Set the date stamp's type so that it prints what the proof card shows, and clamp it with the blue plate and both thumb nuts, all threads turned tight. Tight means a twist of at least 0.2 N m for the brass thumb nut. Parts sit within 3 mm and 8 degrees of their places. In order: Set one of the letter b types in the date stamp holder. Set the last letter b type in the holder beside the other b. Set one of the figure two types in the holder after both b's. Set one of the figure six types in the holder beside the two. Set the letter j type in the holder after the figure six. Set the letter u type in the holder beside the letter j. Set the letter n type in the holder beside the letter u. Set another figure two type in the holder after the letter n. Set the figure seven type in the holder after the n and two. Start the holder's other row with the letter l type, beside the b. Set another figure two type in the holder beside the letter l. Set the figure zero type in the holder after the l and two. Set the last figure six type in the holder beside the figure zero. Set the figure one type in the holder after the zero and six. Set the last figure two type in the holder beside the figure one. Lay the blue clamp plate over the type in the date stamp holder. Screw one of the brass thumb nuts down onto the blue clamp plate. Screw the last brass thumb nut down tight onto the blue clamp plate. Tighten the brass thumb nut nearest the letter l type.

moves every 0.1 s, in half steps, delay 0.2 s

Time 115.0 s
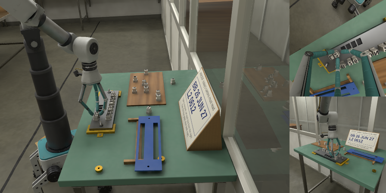C530 R437657492500600495585503553028t500480699i517510699m482510699e386519458

R567480563501490501500i501500500e545540504
R590490582501488501500
R609496597501484501500
R618498606501482501500
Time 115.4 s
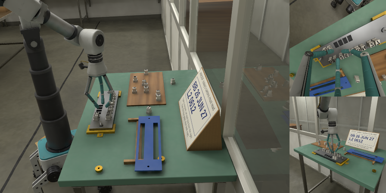C530 R445652500500600495582502557031t500478700i519511700m481511699e387520458

R621498611503482500500
R622496613501484499500
R619496613501484499500
R619494613501482499500
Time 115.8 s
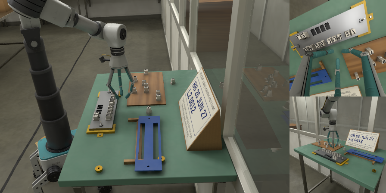C530 R463652516500600497577502564031t500478700i519511700m481511699e406532463

R621496611501482499500e604554585
R621496611501482499500e605546596
R621496611501482499500e601540606
R621496611501482499500e595536615
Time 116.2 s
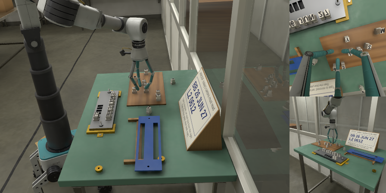C530 R485652536500600498570502572031t500478700i519511700m481511699e426544476

R621494611501482499500
R616496607501484499500
R605496599501486499500
R586506581501488499500
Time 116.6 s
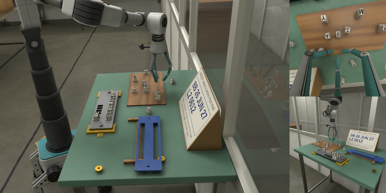C530 R510652558499600499560501580031t500478700i519511700m481511699e443550497

R561518558501490499500
R538524536
R516518518500496497500
R504506507
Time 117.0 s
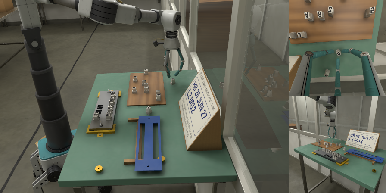C530 R525654572499600500554501584031t500478700i519511700m481511699e453555518

hold
hold
hold
hold
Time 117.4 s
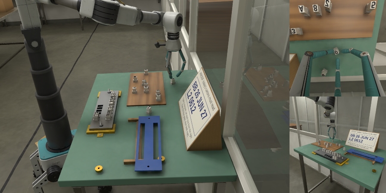C530 R526656573500600500553500585031t500478700i519511700m481511699e454557522

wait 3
R493512502501506499500
R490526502501512499500
R489530500
R493522502500506500500t500504500i497499500m502499500
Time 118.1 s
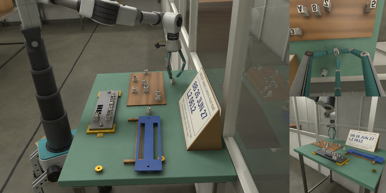C530 R526658573500600500555500584031t500478700i519511700m481511699e454557521

R496510502t500506500i495497500m504497500
R496504502t500506500
Rt500505500i495497500m504497500
R497498500t500501500i499500500m501500500
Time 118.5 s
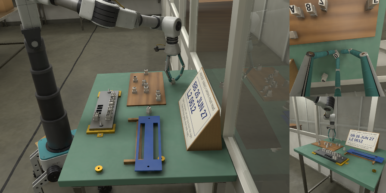C530 R525662573500600500558500582025t500482700i516509700m483510699e453560522

Rt500506497i493496497m507496497
Rt500511495i487493494m514491494
Rt500515495i483490493m518488493
R496494502i489493495m516486493
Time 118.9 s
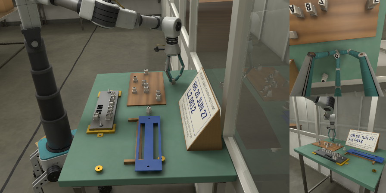C530 R525662573500600500558500582018t500485699i512507699m486509699e453560522

R496484502t500510497i493496497m513487494e504490504
R497470500t500508498i496498499m510489496
R497442500
R493424499t500509497m510488495
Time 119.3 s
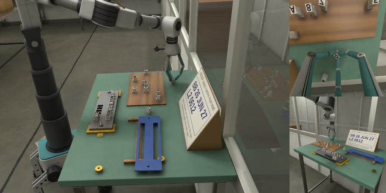C530 R525661573500600500558500582011t500487699i506503696m487509699e453559522

R481428488500502500500i495498498
R464450474500506500500
R436474451499510501500
R415488433499512501500e456482406
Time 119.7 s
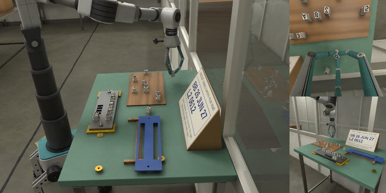C530 R525651573501600500558499581011t500487699i506503697m487509699e453554517

R393494415499514501500m510487495e443476391
R381496407499516501500
R374496403499518501500
R374498403499520501500i495498498m511487495
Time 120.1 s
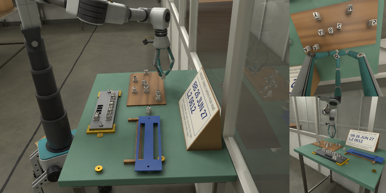C530 R512648562501600499564500577011t500487699i506504697m487509699e446551501

R374498403499520501500t500510496i494498497m512486494
R376498402499518501500
R374498403499518501500
R376496402499518501500
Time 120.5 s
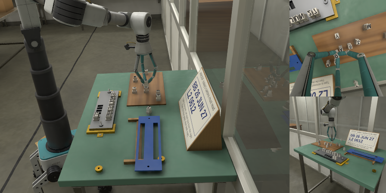C530 R487648542501600498573501568011t500486698i505503696m486508699e430545481

R374496403499520501500
R376496402499520501500t500511497i496498499
R374496403497518500500e388432449
R376498404497518500500e387434459
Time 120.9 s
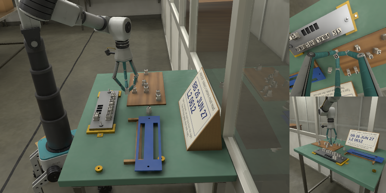C530 R465648524500600498581501559011t500486698i505503696m486508699e412535466

R386498411499516501500e392442469
R400500422499514501500e409446480
R425506443499512501500
R448514462
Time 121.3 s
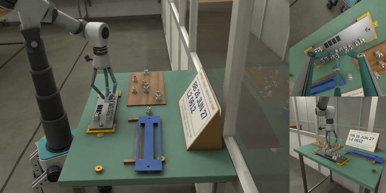C530 R444648507500600496586502550011t500486699i505503696m486508699e392523458

R473526480500504500500
R488534492
R496526499i497498498m513486493
hold
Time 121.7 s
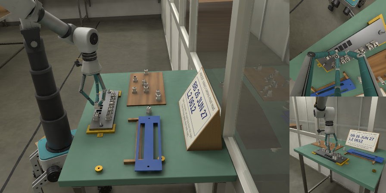C530 R436652500500600496589502546011t500486699i505503696m486508699e384518457

hold
hold
R497500503
R499504504496492499500
R497508506494484497500t499511496i498499499m514486493
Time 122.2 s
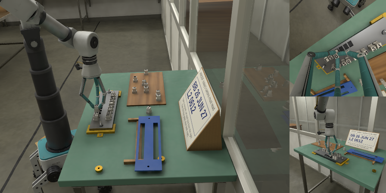C530 R436654500500600496589502546011t500486699i505503696m486507699e386519457

R497508506493480496500
R497510506494484497500
R499510504t499512496i497498499m514485493
R499512501t499512496
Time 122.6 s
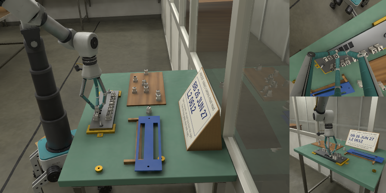C530 R436656500501600494585502553011t500486698i505504696m486508699e387520458

R497512500t499512497i496498499
R497512500t499512497
R499508501t499512496i496497498m515484492
Rt499513495
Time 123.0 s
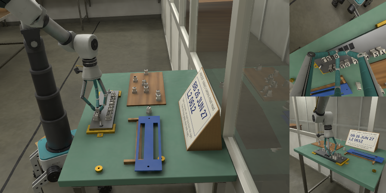C530 R436658500502600492583503556011t500487698i505503696m486508699e390522458

Rt499513495
Rt499513496i495497498
Rt499512496
Rt499512497i496497499m515486493
Rt500506498i498499499m507493497
Rt500500499i500501500m500500501
Rt500499500i501501500m499500500
Rt500499500i502501500m499501500
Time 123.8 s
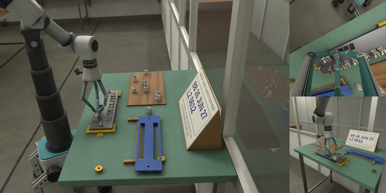C530 R436659500502600492583503556011t500486699i505503696m486507699e390522458

Rt500498500i502501500m498501499
Rt500497500i503502500m497501500
Rt500497500
R496498502i504502501m499500500
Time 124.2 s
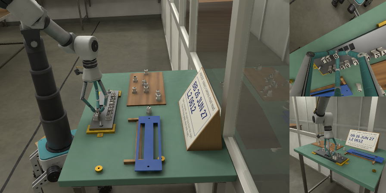C530 R436660500502600492583503556016t500484699i507504696m484509699e390522458

R496486502t500499500i506503502m501500500
R496468502t500499500i507504502m500501500
R497448500504500501500t500499501i506503502
R499436499513500504500
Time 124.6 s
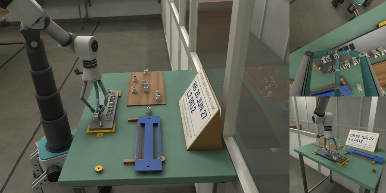C530 R436660500502600492583503556022t500481699i510506697m482509699e390522458

R500446497516500504500e449468493
R500466500
R499486501
hold
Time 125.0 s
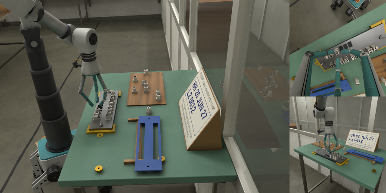C530 R436650500500600498583501556028t500480700i517510699m482510699e383516457

hold
Ri501501500 B500499502
B502496513
B505490529
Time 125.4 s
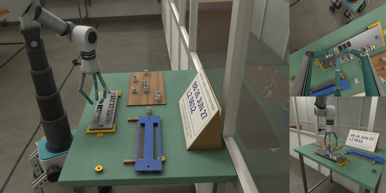C530 R436649500500600500583500556028t500480700i517510699m482510699e381516457

B508484541
B508482543
B506487534
B503495516
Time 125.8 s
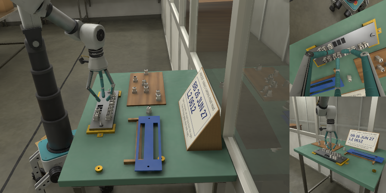C530 R446648506500600499578500562029t500480700i518511699m482510699e395516458

hold
hold
hold
hold
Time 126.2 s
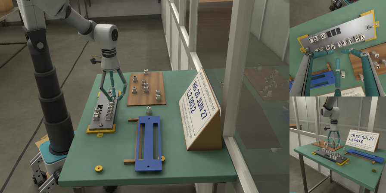C530 R455649508500600500574500567029t500480700i518511699m482510699e406516459

hold
hold
hold
hold
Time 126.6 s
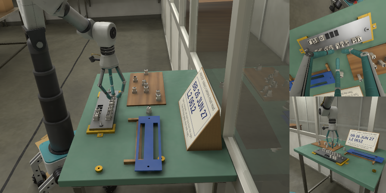C530 R454648510500600500574500567029t500480700i518511699m482510699e406516459

hold
hold
R516498509500496500500t500498500i501500500m499501501
R540500522500492500500
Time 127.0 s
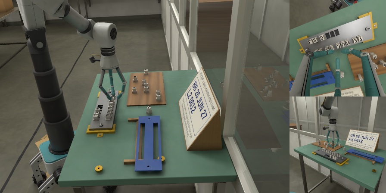C530 R455649510500600500575500567029t500480700i518511699m482510699e406516459

R575504538500484500500t500499500
R602506552500480500500
R628508563500474500500
R642508571500472500500
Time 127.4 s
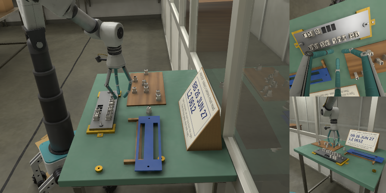C530 R461649512500600500571500570032t500478700i519511699m481511700e411519460

R649508575499470499500
R651506576500468497500
R649502575500468497500
R649498572500470497500e599558588
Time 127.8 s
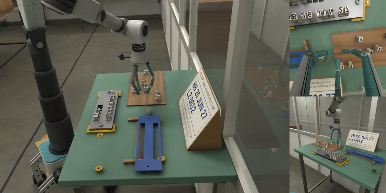C530 R489652526499600500557501582031t500478700i519511699m481511700e429531468

R648496574499470499500e599554602
R651492574499470499500
R649494575499468499500
R646494572500470497500
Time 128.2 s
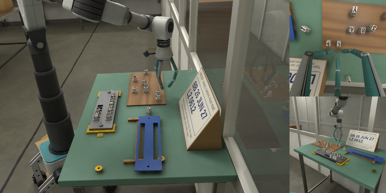C530 R516652539499600500540500592031t500478700i519511699m481511700e447542484

R633498566500472497500
R616500558500476497500
R586514543500482497500
R557524530498488496500
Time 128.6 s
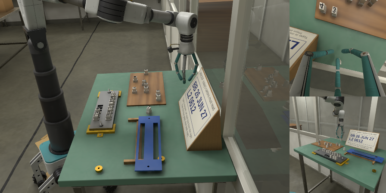C530 R540652550499600500525500597031t500478700i519511699m481511700e462550507

R529522513498494496500
hold
hold
hold
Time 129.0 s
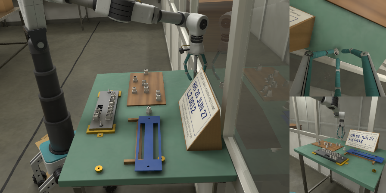C530 R553656557499600500516500599031t500478700i519511699m481511700e468555526

hold
R493512502500502500500
R490528502500504500500
R490530502
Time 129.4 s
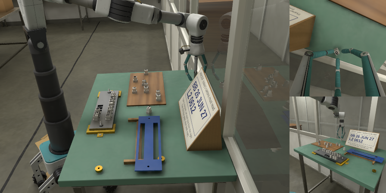C530 R553656556500600500515500599031t500478700i519511699m481511700e468556527

R493522502t500503500i498499500m503498500
Rt500506500i496498500m505497500
R494502500i496498500m505497500
R494498500t500505500i496498500m505497500
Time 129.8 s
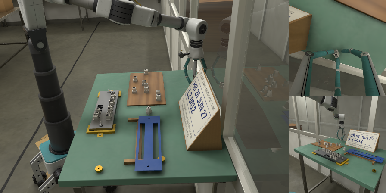C530 R553662556500600500517500599028t500480700i518510699m482510700e468558529

Rt500501500i499500500m502499500
Rt500506498i493496498m508495497
Rt500512496i487492495m515490494
Rt500515494i483490493m519487491
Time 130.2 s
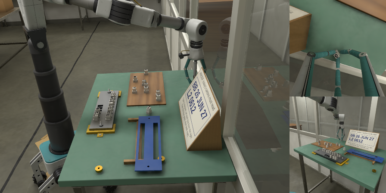C530 R553662556500600500517500599020t500484700i514508699m486509700e468559529

R494494500i489494495m516486492
R494484500t500511496i494497497m512487494e503494514
R490466499t500509497i497499498m509488495
R477434492499504499500m509487495
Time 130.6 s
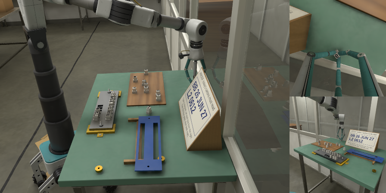C530 R553662556500600500517500599011t500487698i507504697m489510699e468559529

R456410483500508500500i496498499
R425422465500516500500m509486495
R400452452500522500500i495497498m510486494
R380482441499526501500t500511496i493497497m512485493e440468377
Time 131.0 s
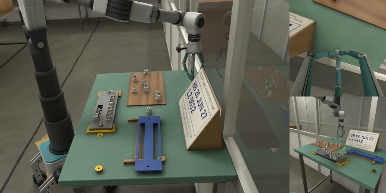C530 R550654555500600499519500598012t500486699i507504696m489509699e467553520

R368494433499528501500t500513496i492496497m514484493e433466382
R361498429499530501500t500514495i491496497m515483492
R358498426500530503500
R358496426500532503500i492496497m514482492
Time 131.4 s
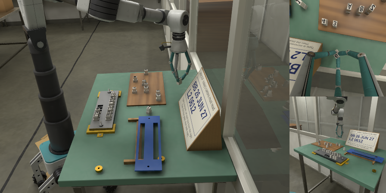C530 R528648544501600498535501593011t500486699i506504696m488508699e457546497

R361496426501532501500
R359496428500530500500
R358496429499530501500t500511496i496498498m512484493
R358496432499530501500t500509498i499500500m509486495e411448437
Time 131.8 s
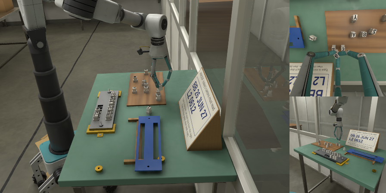C530 R507648532501600498551501586011t500486698i506504696m488508699e441538478

R357498436499532501500t500510497
R355498440500532500500t500511497
R351498445500530500500
R350498449499530501500
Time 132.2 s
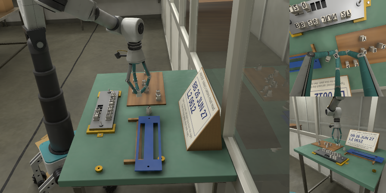C530 R479648518501600497568501573012t500485699i506504697m487507699e424528465

R350498457499530501500t500512496i498498499m511486494e410442476
R359498466499528501500m512486494e417452482
R375500475500524500500i497498499m512485494e425462487
R405506484500518500500t500513496e453474494
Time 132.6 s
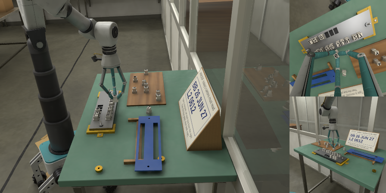C530 R453648508500600496581502559012t500485699i506504697m487507699e407517459

R435516490500512500500m513485493e496472504
R465528497m513484493e526486508
R484534499i497497498m514484492e533506506
R493528502501502501500
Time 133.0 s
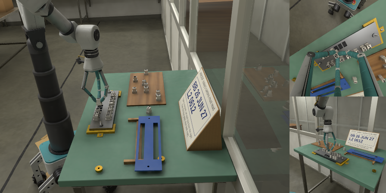C530 R437650505501600496586501550012t500485699i506504697m487507699e398511458

hold
R497502500500500500500
hold
hold
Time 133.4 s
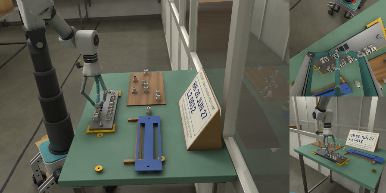C530 R436654505500600496587502549011t500485699i506503696m487507699e402512459

hold
R497498503
R497502506497498500500
R499506507497496500500i498498499m513484493
R499510507496494502500
R500510503
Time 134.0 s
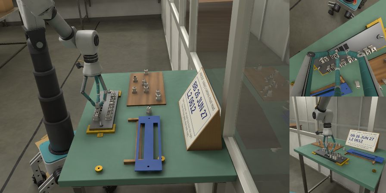C530 R436655505500600496586502550011t500485699i506503696m487507699e402512459

R499512501
R499512501
R496512502
R497512500
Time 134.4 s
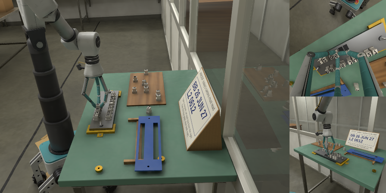C530 R436657506499600494585504552012t500485699i506503696m487507699e406515459

R497510500
hold
hold
Rt499515495i497497499m515483492
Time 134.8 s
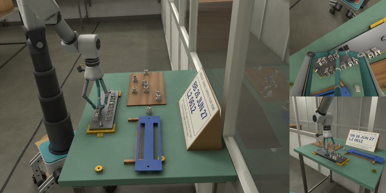C530 R436660505499600494585504552012t500485699i506503696m487507699e407516459

Rt499515495
Rt499514495
Rt499514495i497498499
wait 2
Rt499512496i498498499m513487493
Rt500505499i499499500m505494498
Rt500499500i501500500m499500500
Rt500499500i501501500m499500500
Rt500498500i502501500m499500500
Rt500498500i502501500m498501500
Rt500497500i503502500m497501500
